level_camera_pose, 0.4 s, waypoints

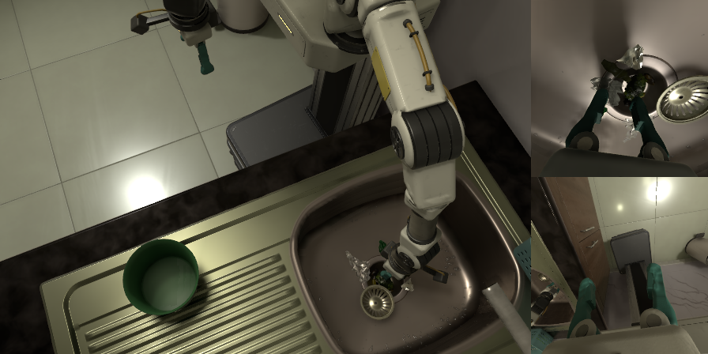R -125 715 550, 0 100 0, -49 0 87, 72. L 305 1093 220, 0 100 0, -68 0 -74, 31. Camera 1780, 0 92 38, 100 -1 0
R469679387500600500451500587072 L576773305500600500432500426031

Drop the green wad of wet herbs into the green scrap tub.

L578775307500600500434500425032
